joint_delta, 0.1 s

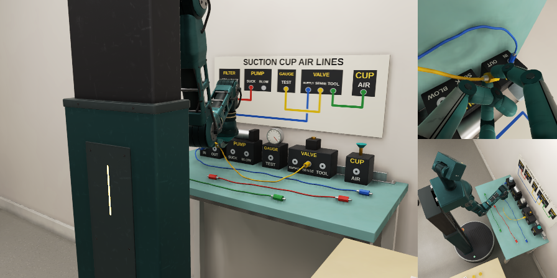R joints -10 11 108 1 -113 -40, 499 141 75, 48 52 -70, 43 56 71, 23, tips 0 29 105, 13 7 150, -13 8 150. Torso joints 639. Base. Camera -672 -518 376, 84 50 -20, 51 -86 0

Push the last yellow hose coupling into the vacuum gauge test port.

R532452569498505587485t500500500i483490489m517490489
